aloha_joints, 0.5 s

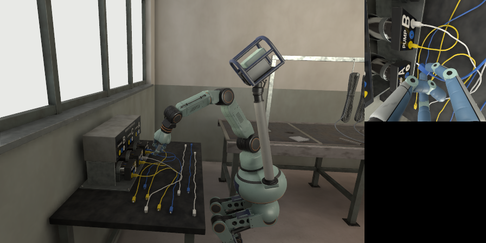R joints -36 18 80 -33 60 -111, 551 256 127, 39 -14 -91, -85 32 -42, 19, tips 0 29 102, 13 1 148, -11 1 148. Torso joints 45. Base. Camera 343 1421 599, 5 -97 -24, -100 -6 3
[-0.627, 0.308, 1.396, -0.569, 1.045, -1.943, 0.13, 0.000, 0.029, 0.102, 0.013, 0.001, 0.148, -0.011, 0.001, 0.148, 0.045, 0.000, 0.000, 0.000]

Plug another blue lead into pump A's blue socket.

[-0.653, 0.488, 1.261, -0.521, 0.900, -2.206, 0.03, 0.000, 0.029, 0.102, -0.005, -0.001, 0.139, 0.006, -0.001, 0.140, 0.045, 0.000, 0.000, 0.000]
